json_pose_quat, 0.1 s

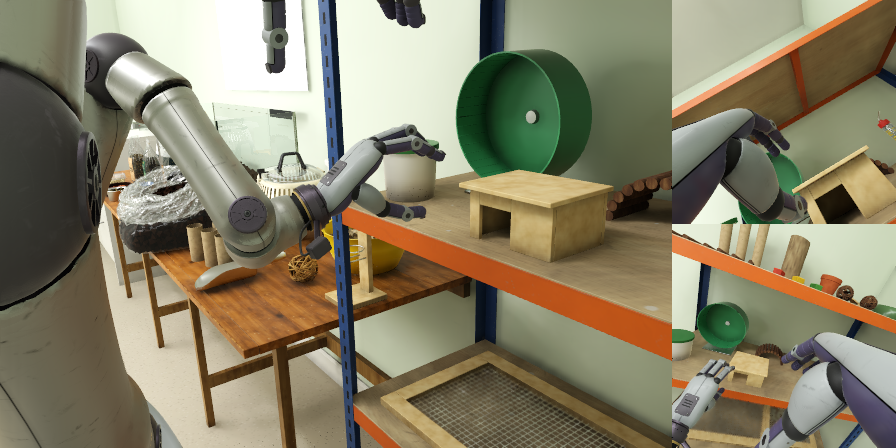R 289 -233 1334, 37 23 -90, 91 -28 31, 106, tips 16 -12 136, 28 115 137, 6 116 138, -18 116 134. L 497 -115 1137, 92 -21 -32, -31 5 -95, 66, tips 17 -10 137, 26 -92 138, 5 -93 138, -16 -93 134. Camera -8 -684 1314, 51 81 -29, 84 -54 -6
{"right": {"position": [0.289, -0.233, 1.334], "rotation": [0.026, 0.768, 0.600, 0.223], "gripper": 0.106, "thumb": [0.016, -0.012, 0.136], "index": [0.028, 0.115, 0.137], "middle": [0.006, 0.116, 0.138], "ring": [-0.018, 0.116, 0.134]}, "left": {"position": [0.497, -0.115, 1.137], "rotation": [0.360, -0.511, 0.630, -0.461], "gripper": 0.066, "thumb": [0.017, -0.010, 0.137], "index": [0.026, -0.092, 0.138], "middle": [0.005, -0.093, 0.138], "ring": [-0.016, -0.093, 0.134]}}

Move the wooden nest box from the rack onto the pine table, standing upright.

{"right": {"rotation": [0.025, 0.768, 0.600, 0.223]}, "left": {"position": [0.510, -0.143, 1.122], "rotation": [0.417, -0.522, 0.585, -0.460], "gripper": 0.060, "thumb": [0.017, -0.010, 0.136], "index": [0.026, -0.091, 0.138], "middle": [0.005, -0.092, 0.138], "ring": [-0.016, -0.092, 0.134]}}
